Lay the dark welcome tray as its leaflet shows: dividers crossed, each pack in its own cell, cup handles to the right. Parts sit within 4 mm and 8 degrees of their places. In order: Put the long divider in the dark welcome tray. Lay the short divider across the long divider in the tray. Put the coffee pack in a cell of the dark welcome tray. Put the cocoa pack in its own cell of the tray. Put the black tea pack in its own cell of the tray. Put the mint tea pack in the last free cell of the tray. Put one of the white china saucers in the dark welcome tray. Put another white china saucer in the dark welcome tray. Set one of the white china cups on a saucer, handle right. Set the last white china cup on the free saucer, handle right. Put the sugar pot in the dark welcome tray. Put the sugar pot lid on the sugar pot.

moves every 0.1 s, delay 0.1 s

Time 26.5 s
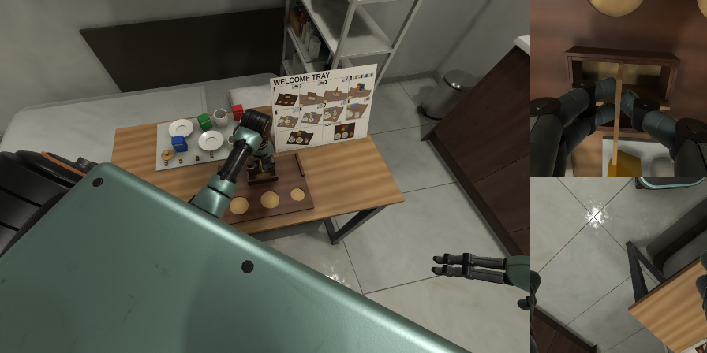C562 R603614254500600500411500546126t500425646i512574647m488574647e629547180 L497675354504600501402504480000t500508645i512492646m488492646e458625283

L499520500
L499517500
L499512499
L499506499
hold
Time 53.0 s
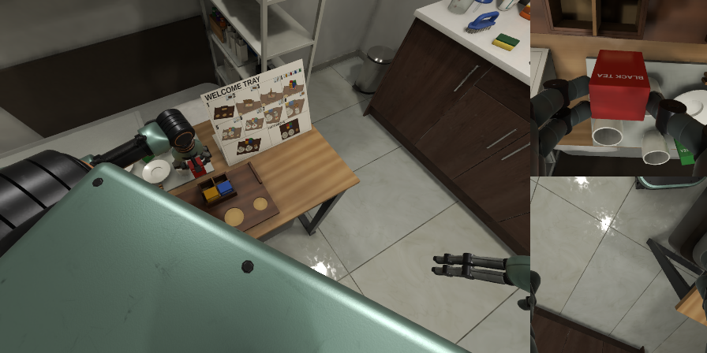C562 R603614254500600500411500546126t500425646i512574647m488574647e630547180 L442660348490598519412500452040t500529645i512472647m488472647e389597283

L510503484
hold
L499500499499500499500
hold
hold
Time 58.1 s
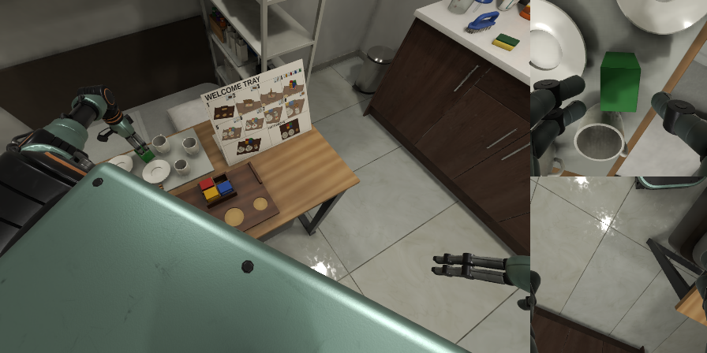C562 R603614254500600500411500546126t500425646i512574647m488574647e630547180 L376674379500600500423500564054t500536645i512465646m488465647e395589307

L500515500t500497500i500502500m500502500
L501515500t500493499i500505499m500505499
L500509499t500499500i500501500m500501500
Lt500494499i500505500m500505500
L500500498t500501501i500501501m500501501
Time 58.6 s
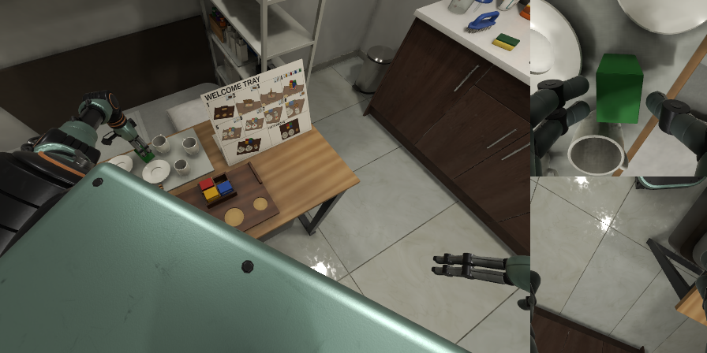C562 R603614254500600500411500546126t500425646i512574647m488574647e630547180 L376679380500600500423500564046t500532645i512468646m488468646e400591309

Lt500496500i500503500m500503500
L500499499t500502500i500499500m500499500
hold
Lt500496500i500504500m500504500
Lt500496500m500505500
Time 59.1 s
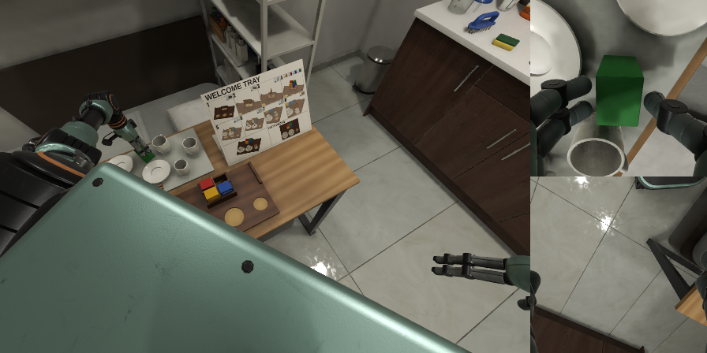C562 R603614254500600500411500546126t500425646i512574647m488574647e630547180 L376680380500600500423500564043t500530645i512470646m488470647e400592310

hold
Lt500496500i500504500m500505500
Lt500496500i500504500m500505500
Lt500501500i500504500m500505500
Lt500498499i500501499m500502499
Lt500492498i500504499m500505498
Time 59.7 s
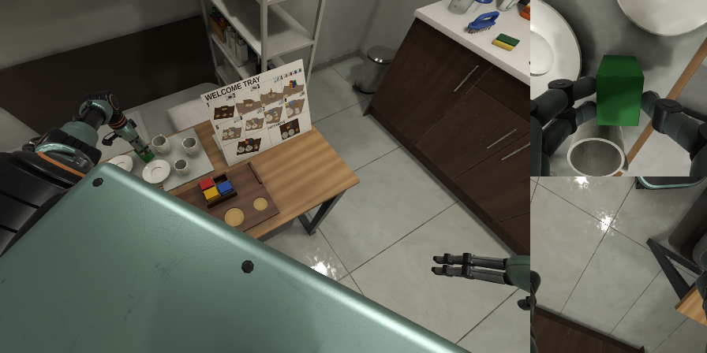C562 R603614254500600500411500546126t500425646i512574647m488574647e630547180 L376680380500600500423500564033t500526646i512475647m488476647e400592309

Lt500486496i500507498m500507497
Lt500486496i500508498m500509498
L500497499i500510497m500510497
L500489499
L500479499m500511497
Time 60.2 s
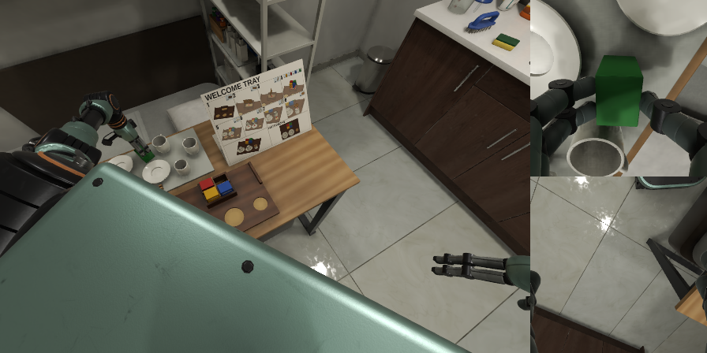C562 R603614254500600500411500546126t500425646i512574647m488574647e630547180 L376680379500600500423500564031t500524645i512476646m488476646e400592309

L504467498500501500500
L511460497500502500500
L526462494500504500500
L541471490500505500500
L551484487500506499500
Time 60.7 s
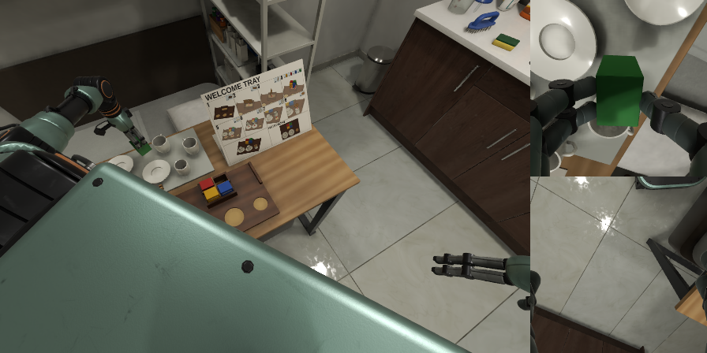C562 R603614254500600500411500546126t500425646i512574647m488574647e630547180 L381664379499600501425499566031t500524645i512476646m488477646e388582303

L556492485500507499500
L555497484499507499500
L554498483499507499500
L554499481500507499500
L552499479500507499500
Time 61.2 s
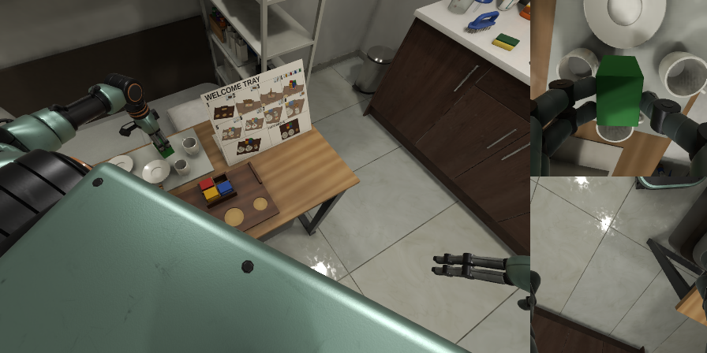C562 R603614254500600500411500546126t500425646i512574647m488574647e630547180 L405660372499600500432500574031t500524645i512476646m488477646e384579299

L552499477500507499500
L552498477500507499500
L551499475500507500500
L551499473500507500500
L548499472500507500500
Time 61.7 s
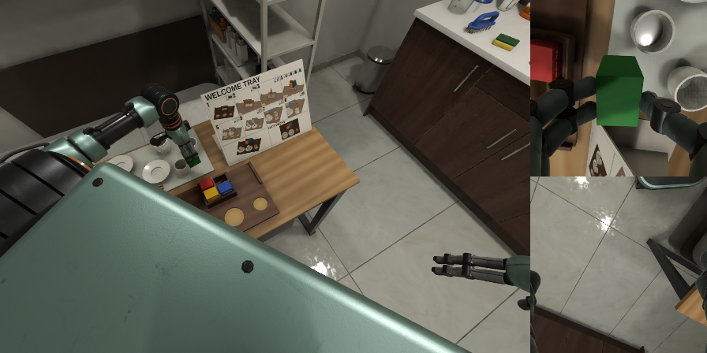C562 R603614254500600500411500546126t500425646i512574647m488574647e630547180 L433660362500600500442500582031t500524645i512476646m488477646e391594294

L546499472500507499500
L538500476500506499500
L529502481500504500500
L515501489499502500500
hold
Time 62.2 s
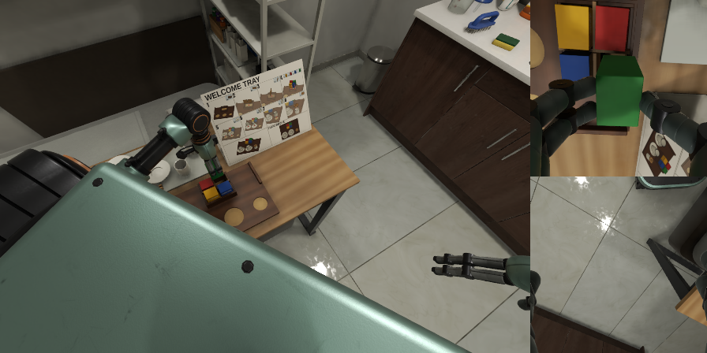C562 R603614254500600500411500546126t500425646i512574647m488574647e630547180 L456660348500600501452499588031t500524645i512476646m488477646e407612286

hold
hold
hold
hold
L499500499
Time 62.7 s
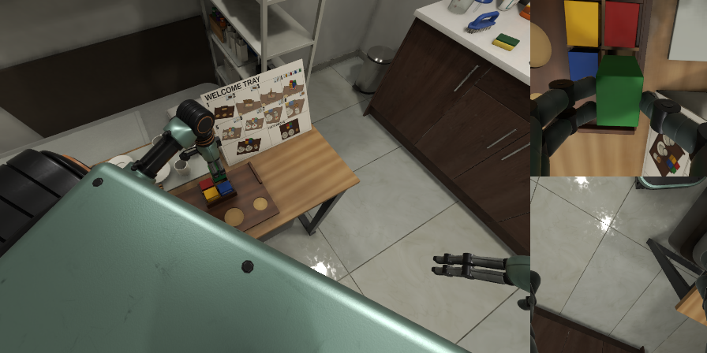C562 R603614254500600500411500546126t500425646i512574647m488574647e630547180 L458661347501600500453500588031t500524645i512476646m488477646e409613285

hold
hold
hold
L499506500501501500500
L499511500
L499512500
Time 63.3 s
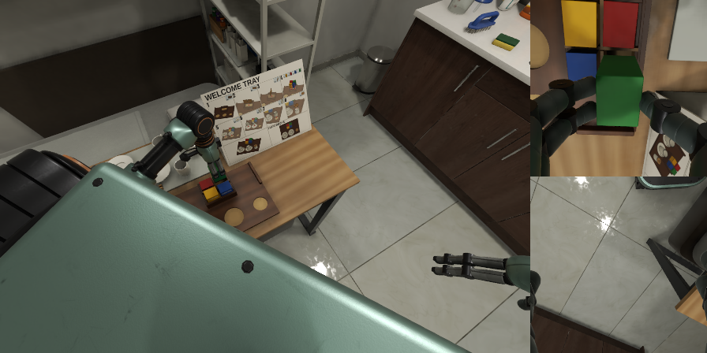C562 R603614254500600500411500546126t500425646i512574647m488574647e630547180 L458662347501600500453500588031t500524645i512476646m488477646e409614285

L500511500
L500514500
L500517499
L499519499
L499520499
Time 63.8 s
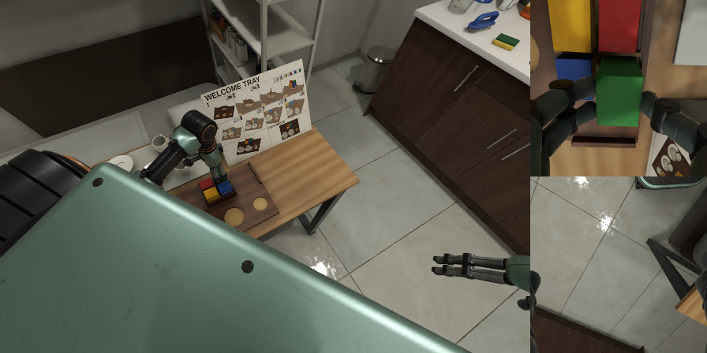C562 R603614254500600500411500546126t500425646i512574647m488574647e630547180 L458670347501600500454500589031t500524645i512476646m488477646e412616282

L499516499
L499510499
L499504499
L499501499
hold
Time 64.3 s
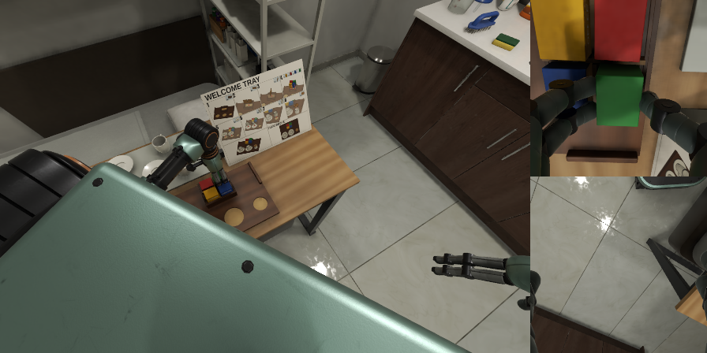C562 R603614254500600500411500546126t500425646i512574647m488574647e630547180 L458676347501600500454500589031t500524645i512476646m488477646e415618279

hold
L499499500500501501500t500494498i500505499m500505499
Lt500501500i500501500m500501500
Lt500502500i500498500m500498500
L500499499t500502500i500497500m500497500
Lt500503500i500496500m500496500
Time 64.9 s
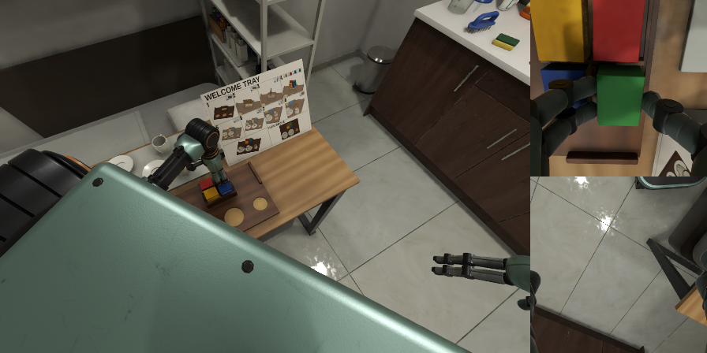C562 R603614254500600500411500546126t500425646i512574647m488574647e630547180 L457677347500600500454499589034t500526645i512476646m488476647e416618279

Lt500508500i500492500m500491500
L499494499t500516500i500484500m500484500
L497489501500499499500t500522500i500476500m500474500
L485491509500495499500t500525500i500470500m500469499
L471496518500489500500t500526500i500471500m500475500
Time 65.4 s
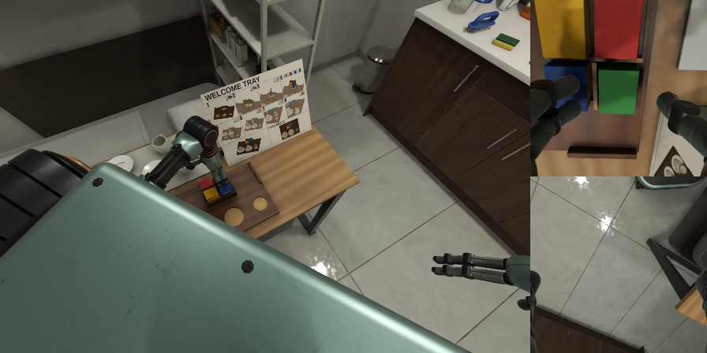C562 R603614254500600500411500546126t500425646i512574647m488574647e630547180 L457674348500600501453500588071t500545646i512456647m488456647e414618280

L460499526500485500500i500481500m500482500
L455499530500483500500t500511500
L454499530500483500500t500507500m500496500
L455499530500483500500
L456499529501483500500t500502500
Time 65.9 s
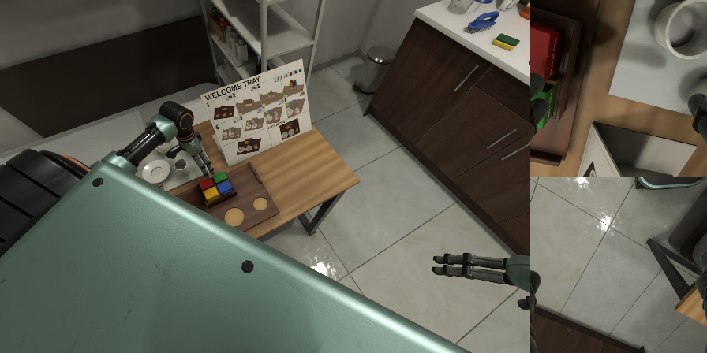C562 R603614254500600500411500546126t500425646i512574647m488574647e630547180 L436674362500600500431500572119t500568646i512432647m488433647e402606290

L456498529501483500500t500499500
L463499524501486500500t500499500
L472499518500490500500
L485499508500495500500
hold
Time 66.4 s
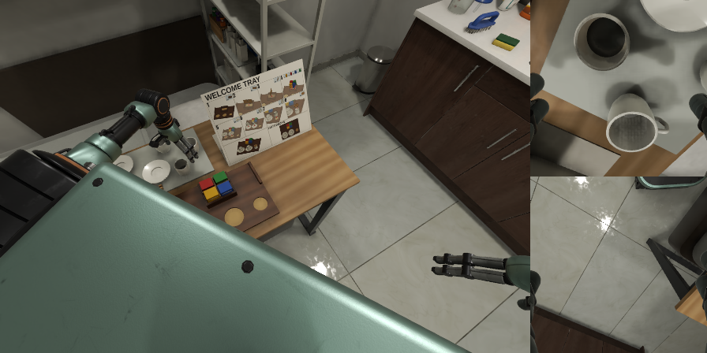C562 R603614254500600500411500546126t500425646i512574647m488574647e630547180 L419674374500600500416500555119t500569646i512432647m488433647e398599298

L500499499
L500499499
B499501500
B492505500
B480513500
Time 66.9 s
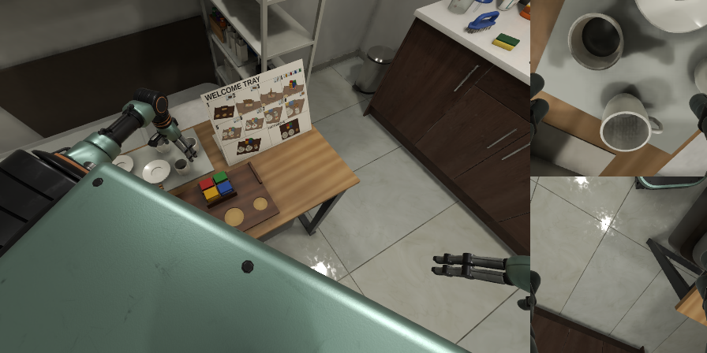C562 R603614254500600500411500546126t500425646i512574647m488574647e630547180 L417673375500600500415500553119t500569646i512432647m488433647e398599299

B467522499
B459529499
B454532499
B459528500
L501500501500499500500 B467522500
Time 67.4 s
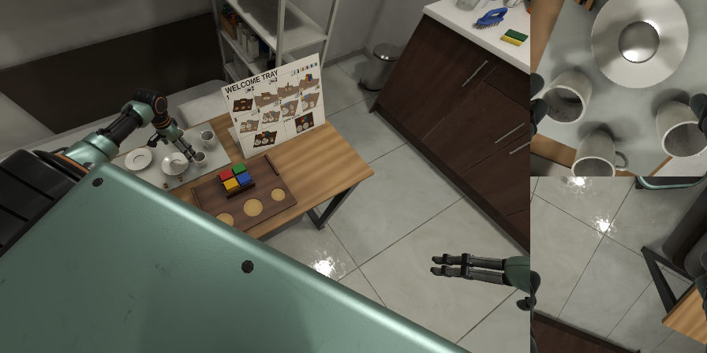C562 R603614254500600500411500546126t500425646i512574647m488574647e633547182 L417673374500600501415500553119t500569646i512432647m488433647e401598300

B481513500
hold
hold
hold
hold
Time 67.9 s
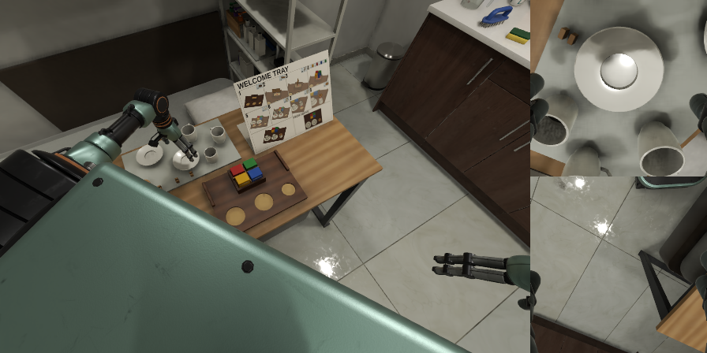C562 R603614254500600500411500546126t500425646i512574647m488574647e630547180 L418673375500600501415500553119t500569646i512432647m488433647e399599299

hold
L496499497
hold
hold
hold
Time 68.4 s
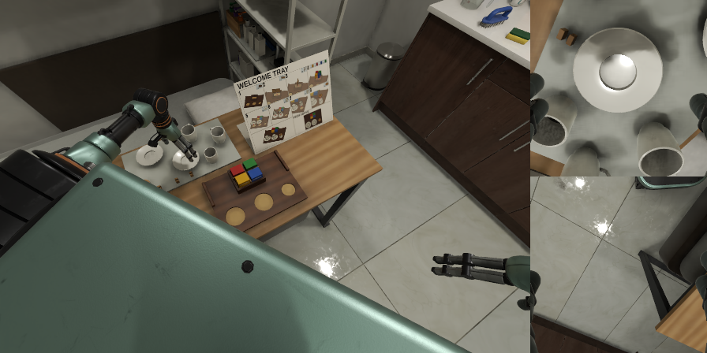C562 R603614254500600500411500546126t500425646i512574647m488574647e631547180 L418673375500600500415500553119t500569646i512432647m488433647e399598299

hold
L500512500
L499526500
L500533500
L500533500
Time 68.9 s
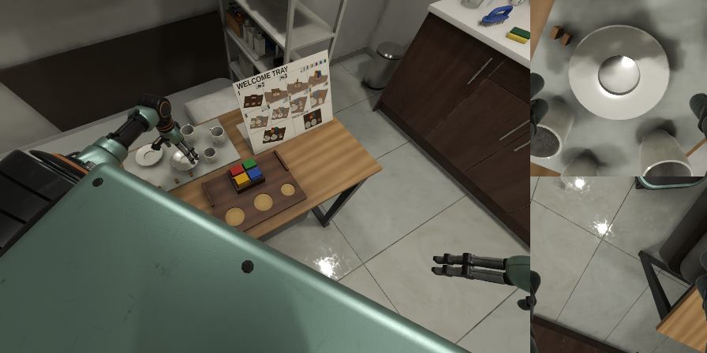C562 R603614254500600500411500546126t500425646i512574647m488574647e630547180 L418681375500600500415500553119t500569646i512432647m488433647e402602299

L500528500
L500521500
L500511499
L500503499
hold
